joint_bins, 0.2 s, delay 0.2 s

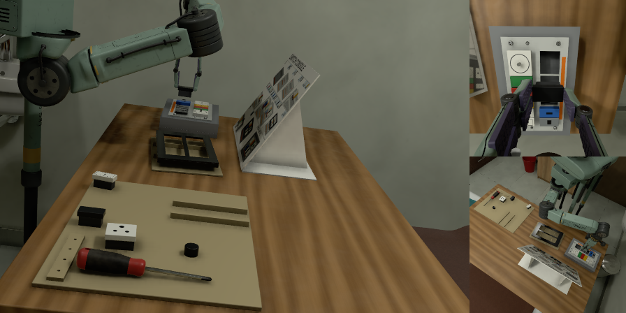R joints -24 112 -82 90 -68 98 10, 386 494 135, 0 -1 -100, -96 -29 0, 44. Torso joints 584. Base. Camera 939 -1144 454, -21 93 -29, 96 26 14

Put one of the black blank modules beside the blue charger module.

121 125 123 123 124 125 128 70 128 128 128 128
